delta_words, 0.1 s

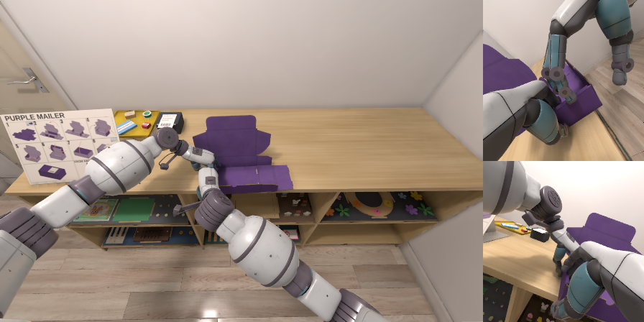R -148 638 435, -25 90 34, 2 -35 94, 74, tips 22 12 153, 30 104 154, 6 108 153. L -145 689 542, 10 99 9, -99 11 -6, 3, tips 20 -46 152, 31 -69 154, 6 -70 154. Base. Head 0 48. Camera 712, 0 75 67, 100 0 0

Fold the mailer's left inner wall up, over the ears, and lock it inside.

R down 25 tipnear 5 close 15t500500500i500500501m498490505 L right 1 up 5 tipaway 0 close 3t505471488i498518492m501509495 B500500500
